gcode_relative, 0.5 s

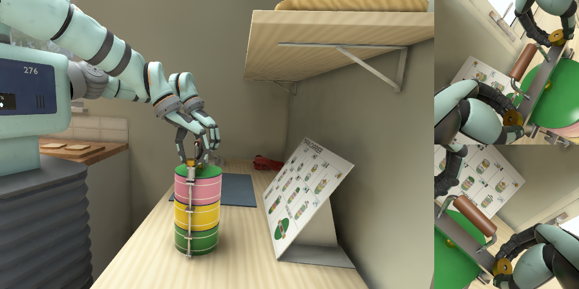R 494 131 1117, 0 1 -100, 98 19 0, 17, tips 7 24 103, 21 50 104, 6 57 105. L 460 269 1116, 0 0 -100, -99 11 0, 18, tips 14 -25 104, 21 -56 105, 6 -56 105. Base. Camera 768 -348 1259, -39 90 -19, 91 41 4

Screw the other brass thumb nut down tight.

T1 G91 G1 X-0.6 Y0.3 Z-0.1 A-0.1 B0.2 C-8.8 S0.0
T1 M100 (thumb) 0.5 -0.1 0.3
T1 M100 (index) -0.3 -1.8 0.3
T1 M100 (middle) -0.1 -2.2 -0.8
T2 G91 G1 X0.3 Y0.2 Z-0.3 A0.4 B0.1 C-0.7 S2.1
T2 M100 (thumb) -1.5 2.6 1.9
T2 M100 (middle) -0.6 -1.2 0.8
